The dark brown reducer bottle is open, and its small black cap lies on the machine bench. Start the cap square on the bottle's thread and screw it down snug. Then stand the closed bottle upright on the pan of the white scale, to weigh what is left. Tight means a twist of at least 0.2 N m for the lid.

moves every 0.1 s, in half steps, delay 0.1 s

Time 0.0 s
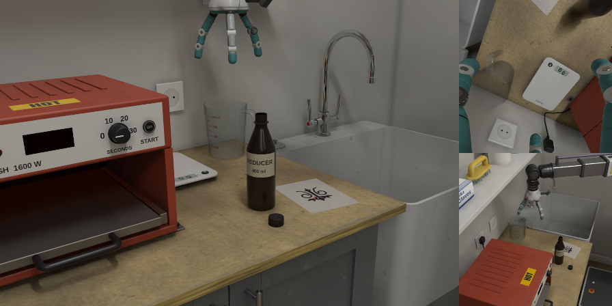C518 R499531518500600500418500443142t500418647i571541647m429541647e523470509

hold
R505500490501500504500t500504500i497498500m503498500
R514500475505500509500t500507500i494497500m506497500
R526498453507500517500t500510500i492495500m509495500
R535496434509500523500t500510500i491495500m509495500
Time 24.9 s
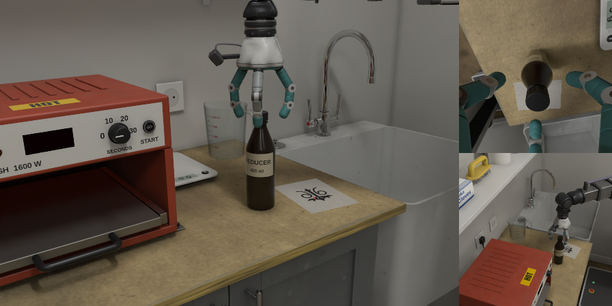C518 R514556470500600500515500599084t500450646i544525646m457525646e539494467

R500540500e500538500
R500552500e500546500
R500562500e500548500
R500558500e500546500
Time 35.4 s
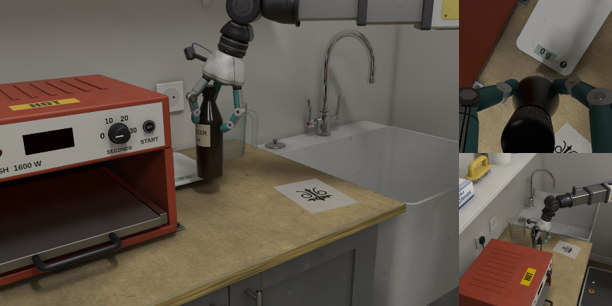C518 R486563492467594508578523558051t500469646i527516646m467519646e533505481

R429500571501508502500
R429500572501508502500
R432498574500508500500
R436500573500508500500
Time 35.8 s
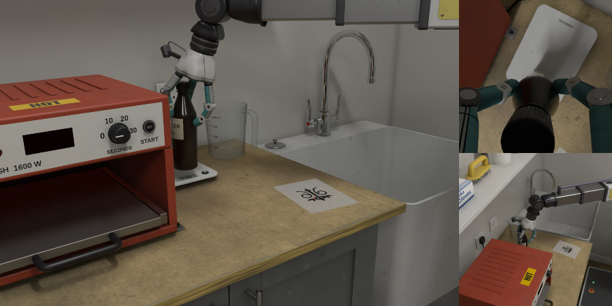C518 R471563508467594509581524553051t500469646i527516646m467519646e517505493

R446498564502506499500
R459498551502504499500
R471498537501504502500
R481500526
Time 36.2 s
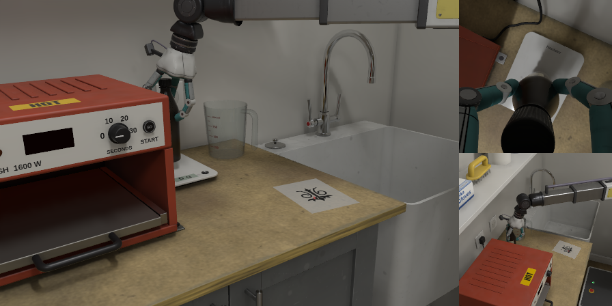C518 R460563520468594511584523550051t500469646i527516646m467519646e504505505

hold
hold
hold
hold
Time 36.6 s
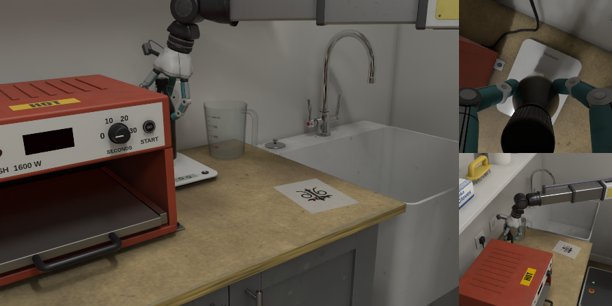C518 R458563523467594511584524549051t500469646i527516646m467519646e502505508

R500500500
R500510500e498512501
R500524500e498526501
R500534500e500534500
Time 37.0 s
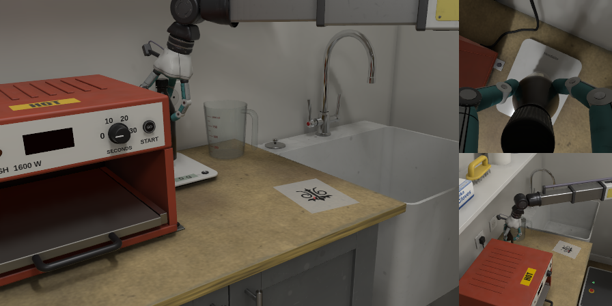C518 R458564523467594511584524549051t500469646i527516646m467519646e502506508

R500526500e500528500
hold
hold
R500500500499500498500
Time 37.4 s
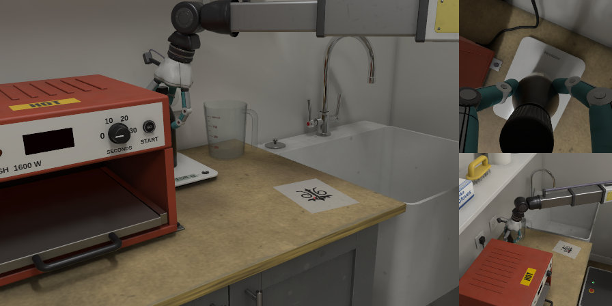C518 R458568522467594511584524549051t500469646i528516646m467519646e502511508

hold
Rt500525490i468482483m532481485
hold
Rt500516495i480489492m520488493
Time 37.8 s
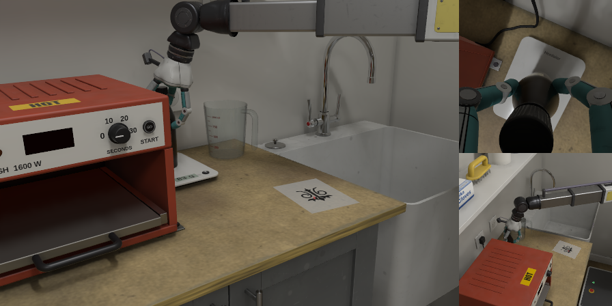C518 R458568522467594511584523549051t500469646i528516646m467519646e502511508

R500502500t500503499i496498499m504498499
R500502500500502500500t500500499i501500500m500501500
Rt500500499m500501500
R500500500498502501500t500500499m500501500
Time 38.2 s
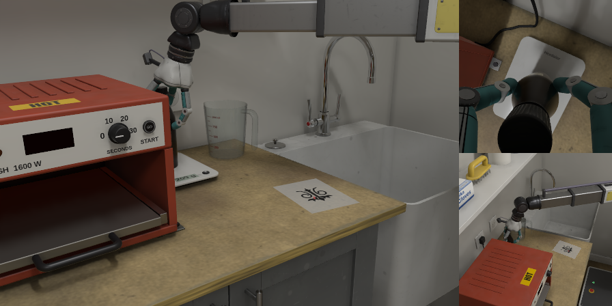C518 R458569522468594511584523549055t500466646i530516646m466520646e502511508

R501500502498502501500i500501500m499500500
Rt500497500i502502500m497502500
Rt500491501i508506500m493504500
Rt500485501i512508500m489506500
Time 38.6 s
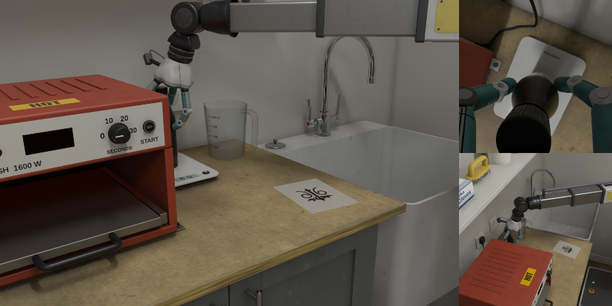C518 R458569523467594511585524548059t500464646i531517646m464521646e502511508

Rt500486501i512507500m489506501
Rt500489500i510506500m491505500
hold
Rm499501500
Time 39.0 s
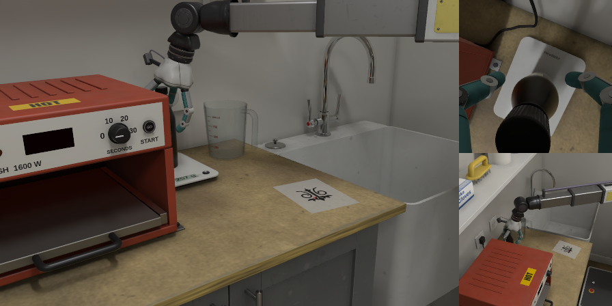C518 R458569523467594511585524548089t500449647i544525647m453528647e502511508

R500494500m501499500e499494498
R500482500m502499500e499482498
R500464500m502499500e499466498
R500450500e503456497
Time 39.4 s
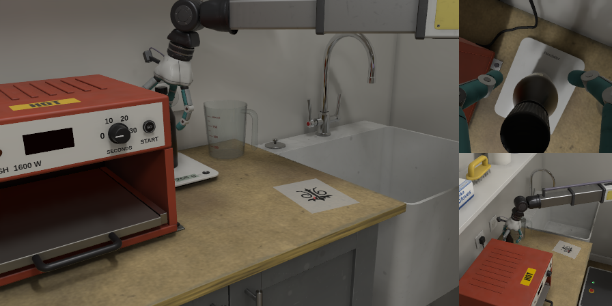C518 R458566523468594511585524548091t500447647i546527647m453527646e502509508

R500440500m501499500e507452496
R500440500e507454496
R502442499e505454496
R500444500e501454498
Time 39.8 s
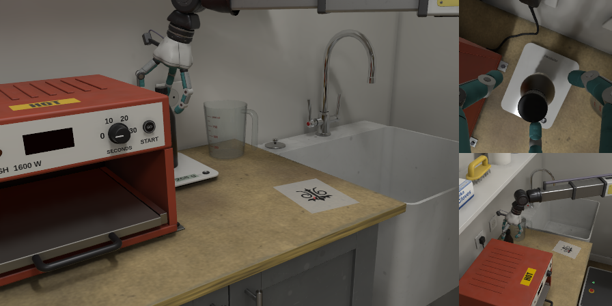C518 R458556523466593511584525548090t500447647i546527647m454527646e502500508

R500442500e502454499
R500444500e500454500
R500450500e498454501
R500462500e492460502
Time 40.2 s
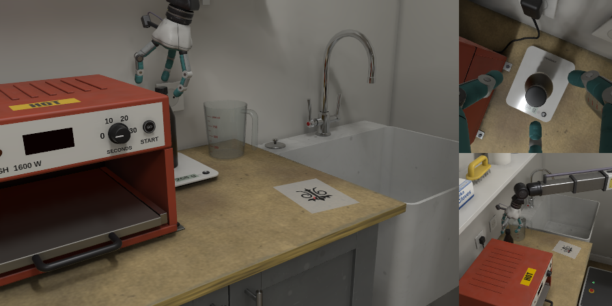C518 R458546522466593511584525548090t500447647i546527647m454527646e503490507

hold
hold
hold
hold
